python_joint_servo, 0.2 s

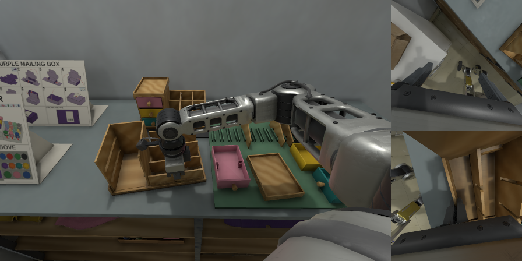R joints 73 39 -91 107 74 -83 0, 402 -135 894, 0 0 -100, 94 -35 0, 4. L joints 105 67 -80 102 102 -112 38, 401 340 1158, 0 0 -100, 0 -100 0, 110. Torso joints 461. Base. Head -30 41. Camera 113 -41 1342, 65 -37 -66, -49 -87 0
right.servo_j([1.282, 0.682, -1.594, 1.874, 1.291, -1.446, -0.005])
right.gripper.move(0.004)
left.servo_j([1.836, 1.162, -1.390, 1.778, 1.774, -1.961, 0.667])
left.gripper.move(0.110)
torso.move(0.461)
base.move(0.000, 0.000, 0.000)
head.move(-0.517, 0.718)

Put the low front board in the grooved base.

right.servo_j([1.266, 0.679, -1.601, 1.863, 1.274, -1.430, -0.008])
right.gripper.move(0.000)
left.servo_j([1.836, 1.162, -1.390, 1.777, 1.773, -1.961, 0.666])
